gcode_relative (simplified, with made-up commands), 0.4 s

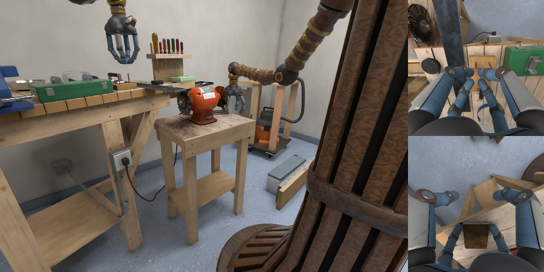R 738 -437 769, 0 0 -100, -25 97 0, 110, tips 0 -65 179, 65 0 179, 0 65 179, -65 0 179. L 823 233 1112, 0 0 -100, -82 58 0, 20, tips 0 20 179, 19 0 179, 0 -20 179, -19 0 179. Base. Camera -150 569 1123, 71 -59 -39, -64 -77 -1

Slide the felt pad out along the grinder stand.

T1 G91 G1 X0.0 Y0.0 Z0.0 A0.0 B0.0 C0.0 S83.9
T1 M100 (thumb) 0.0 6.3 -1.0
T1 M100 (index) -9.3 0.0 -1.5
T1 M100 (middle) -0.2 -9.1 -1.1
T1 M100 (ring) 9.5 -0.4 -1.1
